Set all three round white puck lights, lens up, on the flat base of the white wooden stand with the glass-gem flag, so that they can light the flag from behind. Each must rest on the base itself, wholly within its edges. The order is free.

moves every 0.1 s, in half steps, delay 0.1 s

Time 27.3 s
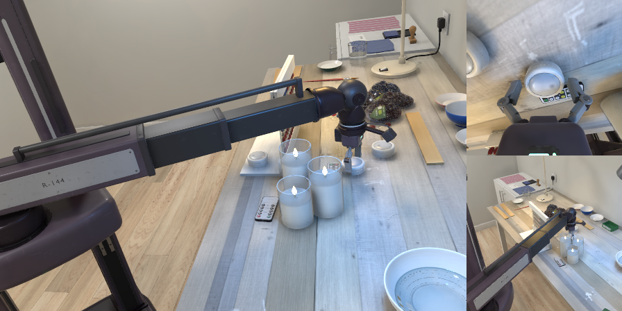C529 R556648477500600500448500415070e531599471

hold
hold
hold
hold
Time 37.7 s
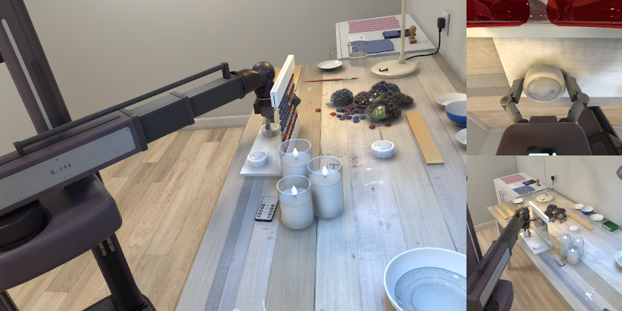C529 R506646544500600500480500402069e486597528

hold
hold
R500498500
R500492500
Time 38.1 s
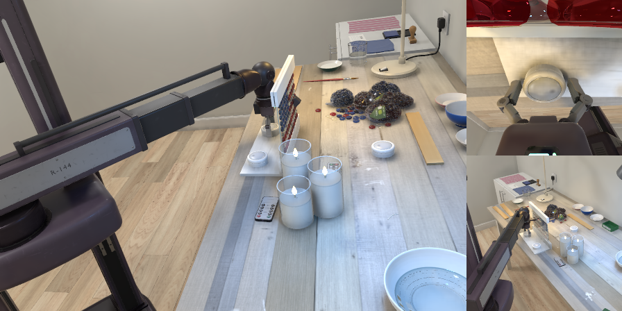C529 R506646544500600500480500402070e486597528

R500484500e500484500
R500474500e500474500
R500464500e500464500
R500454500e500458500
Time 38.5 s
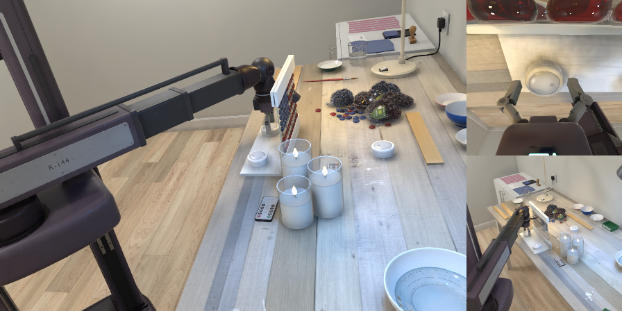C529 R506641544500600500480500402070e486592528

R498448499e500456500
R500442500e500456500
R501442498e502458501
R501444498e501458498
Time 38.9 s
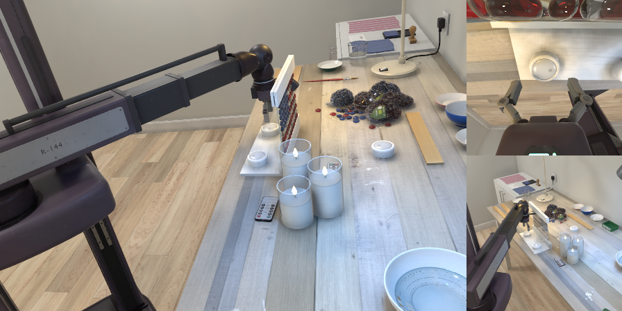C529 R506631544500600500480500402070e486582528

R500442500e500456500
R500442500e502458501
R500442500e500456500
R500442500e500456500
